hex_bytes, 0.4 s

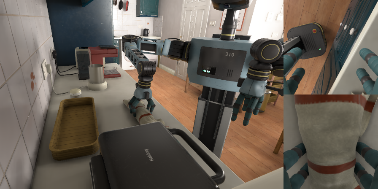R 8 415 734, -9 100 -4, 92 10 38, 69, tips 19 -41 131, 19 44 131, -19 43 131, -19 -37 132. L 374 290 517, 1 100 0, -74 1 -68, 88, tips 19 52 131, 19 -52 131, -19 -52 131, -19 52 131. Base. Camera 442, 1 40 92, 100 -3 0

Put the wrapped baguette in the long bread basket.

8027C072880080080090A8008717F08007667F38007627F38008997ED80080080080080080035F800800800800800800800800800800800800800800800
